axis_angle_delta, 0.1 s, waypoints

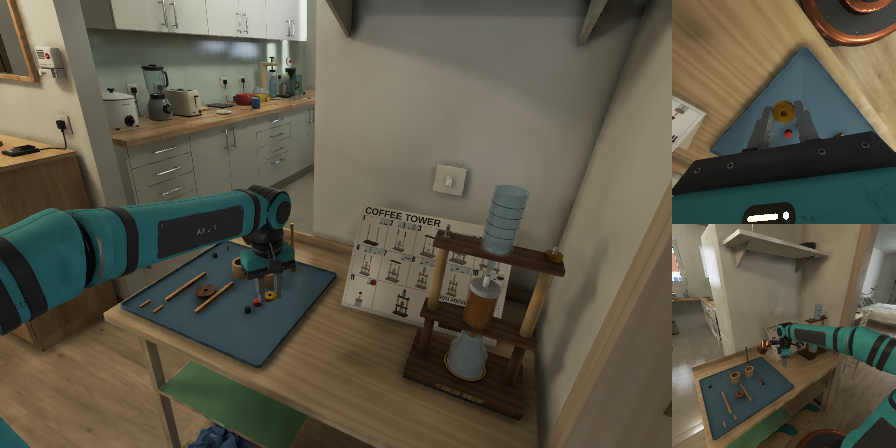R 461 -196 150, 1 1 -100, -54 84 0, 29. Base. Camera -217 -338 676, 90 -1 -44, 1 -100 4

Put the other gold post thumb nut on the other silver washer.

position: -0.9 -9.0 7.0; rotation: -0.21 0.21 -0.95 2.6; gripper: 1.8
base: 0.0 0.0 0.0
